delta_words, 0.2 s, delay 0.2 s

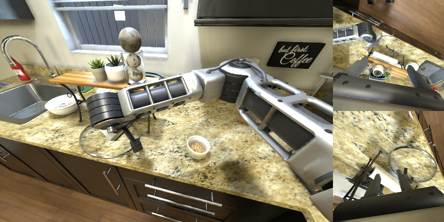R -133 303 316, -8 78 62, -65 43 -62, 45. L -238 -33 208, 1 97 26, -100 0 2, 107. Base. Head -14 37. Camera 437, 0 60 80, 100 0 0

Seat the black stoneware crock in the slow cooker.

R right 110 up 21 cw 16 tipleft 13 close 3 L right 0 B500500500 E499500
